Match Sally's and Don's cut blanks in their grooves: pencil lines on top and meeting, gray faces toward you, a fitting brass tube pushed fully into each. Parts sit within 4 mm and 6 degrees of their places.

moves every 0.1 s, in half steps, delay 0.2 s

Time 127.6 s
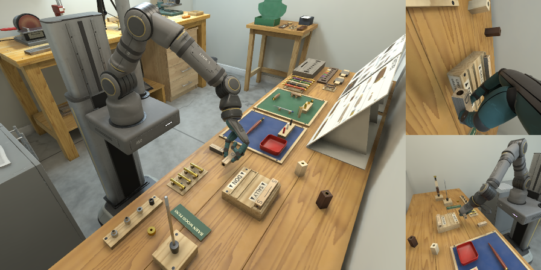C538 R528622376456580460578512438007t513525604i513552605m506538554e463538427

R547504453502496502500
R527508474500498502500
hold
R503502496
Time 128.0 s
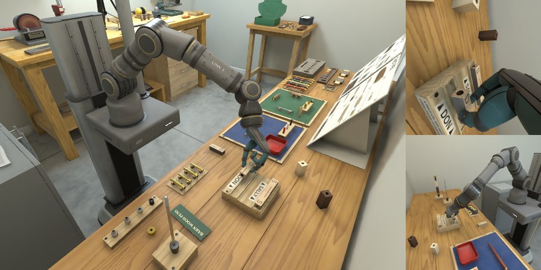C538 R537622367454580461578516440007t513525604i513552605m506538554e469546421

hold
hold
R500510500502500502500
R502520500503500505500
R502522500503500507500
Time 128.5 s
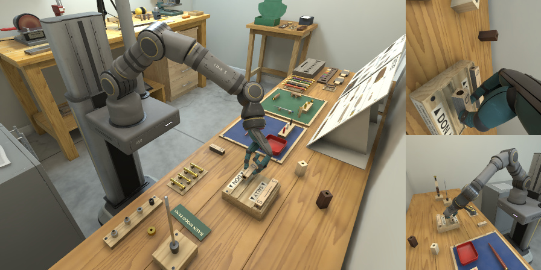C538 R538623367454580461578516440007t513525604i513552605m506538554e470547421

R502516498
R503508496
R503504494
R503500496497500493500
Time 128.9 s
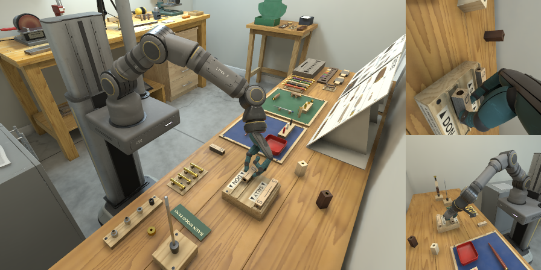C538 R538626367451579462578519440007t513525604i513552605m506538554e471550420

R500500500494500489500
R498500502489500484500
R495502503487500482500
R495504503487500482500
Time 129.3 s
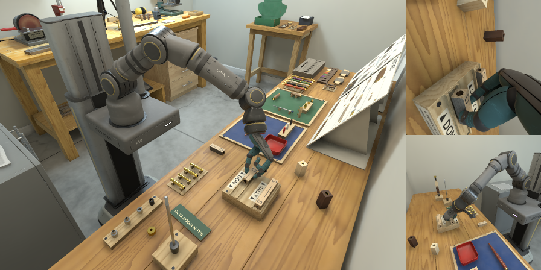C538 R538626366455580460578515440007t513525604i513552605m506538554e471548422

R497504504489500484500
R497504504490500488500
R497506504493500493500t502506499
R498504502
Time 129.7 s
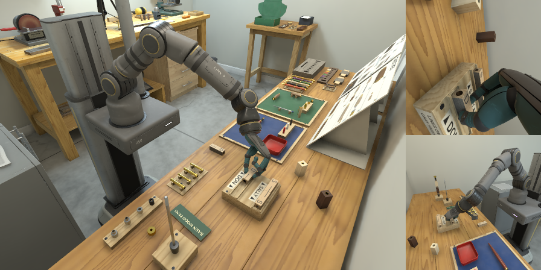C538 R538627367463581454579502439007t513525604i513552605m506538554e470546425

R500502502
hold
hold
Rt501504499i500496499
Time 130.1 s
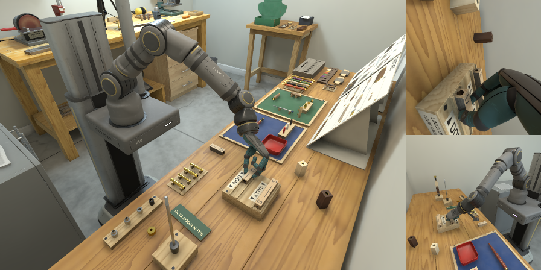C538 R538627367464580452579498439007t513526604i513552605m506538554e470546426

Rt500501500i500499500
Rt500499500i500501500
Rt500499500i500501500
Rt500498500i500502500
Rt500497500i500502500
Rt500497500i500503500
Rt500497500i500504500m500499503
Rm500500505
Rm500500505
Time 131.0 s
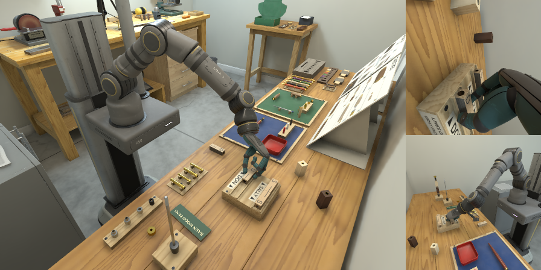C538 R538627368464580452579499439013t513521604i513556605m506537554e470546426

Rt500499500i500501500m500500505
Rm500499503
Rm500500503
hold
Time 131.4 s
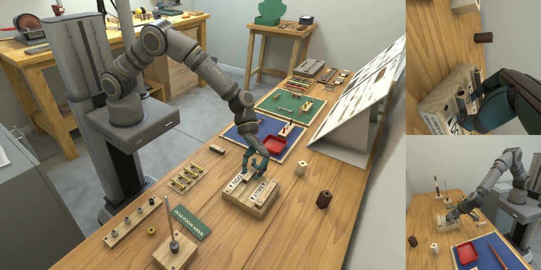C538 R538627367464580452579499439015t513520604i513559605m506537562e470546426

hold
R498482502500498500500t500499500i500501500
R495466505502492500500
R484462520507476505500
R476474534512460512500
R467488547514448515500
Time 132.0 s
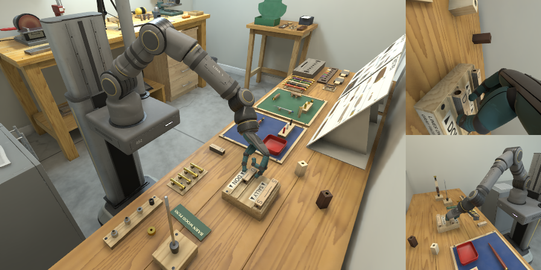C538 R538624368466580451581499441017t513519604i513560605m506537562e467542426

R464496553516442515500
R460500554516440513500
R460502556516438511500
R460506556515436507500
